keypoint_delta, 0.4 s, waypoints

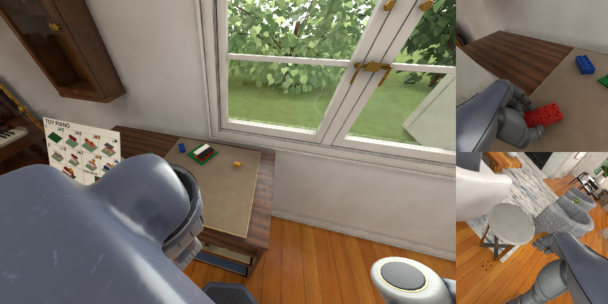R 527 355 -173, 2 100 1, 2 1 -100, 96, tips 15 -12 123, 21 106 124, 4 106 125, -13 107 122, -28 104 102. L -344 595 484, 36 87 32, 66 0 -75, 14, tips 16 -26 124, 16 -67 125, 6 -44 71, -10 -40 63, -21 -39 57. Base. Head 48 43. Camera 1409, 0 68 73, 100 0 0

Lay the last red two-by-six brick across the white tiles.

R500500500500500500500500500 L507477504490500510508501489t500487497i501512497m500500495r500500495l500499496 B500500500 E499500
